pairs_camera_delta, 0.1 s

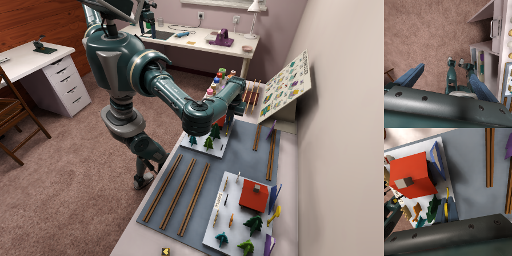R 177 -27 895, 0 70 71, 93 26 -25, 3. L -265 -571 1131, 0 70 71, 69 52 -51, 110. Base. Camera 1601, 0 -71 -71

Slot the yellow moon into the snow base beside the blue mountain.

R: position x=+0 y=+9 z=+9 grip=-3
